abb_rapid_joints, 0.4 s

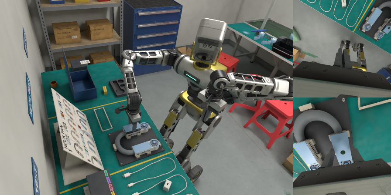R joints 98 22 -109 88 -82 75 -101, 471 -73 67, 0 0 -100, -26 -97 0, 48. L joints -11 131 39 112 136 -93 42, 328 259 332, 0 0 -100, 0 -100 0, 4. Torso joints 360. Base. Camera 980 554 983, -53 -55 -65, -76 64 8
T_ROB_R: MoveAbsJ [98.2,21.7,-108.6,88.2,-81.8,75.1,-101.0], vmax, fine, tool0;
T_ROB_R: g_MoveTo 48.3;
T_ROB_L: MoveAbsJ [-11.3,130.6,39.2,112.0,135.5,-93.2,41.9], vmax, fine, tool0;
T_ROB_L: g_MoveTo 3.9;
Set_torso [360.2];
Set_base [0.0,0.0,0.0];

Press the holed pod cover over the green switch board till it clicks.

T_ROB_R: MoveAbsJ [97.3,21.4,-108.8,88.0,-82.4,74.3,-100.7], vmax, fine, tool0;
T_ROB_R: g_MoveTo 45.1;
T_ROB_L: MoveAbsJ [-11.3,130.6,39.2,112.0,135.5,-93.2,41.8], vmax, fine, tool0;
T_ROB_L: g_MoveTo 6.9;
